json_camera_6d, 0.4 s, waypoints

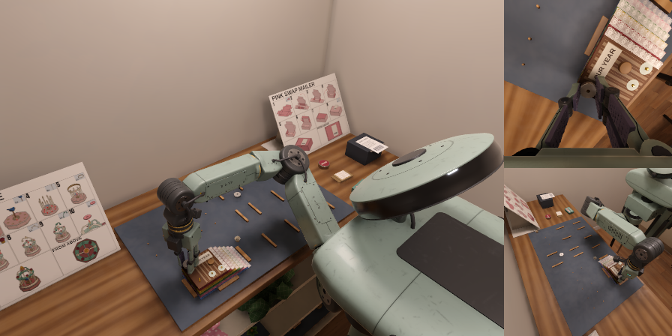R -181 263 952, -1 80 60, 92 23 -31, 24. Base. Camera 1685, 1 -80 -60
{"arm": {"position": [-0.181, 0.263, 0.952], "rotation": [0.384, -0.550, 0.741, 0.923, 0.234, -0.305], "gripper": 0.024}, "base": [0.000, 0.000, 0.000]}

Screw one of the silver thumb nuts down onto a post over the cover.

{"arm": {"position": [-0.181, 0.263, 0.952], "rotation": [0.387, -0.550, 0.741, 0.922, 0.235, -0.307], "gripper": 0.039}, "base": [0.000, 0.000, 0.000]}
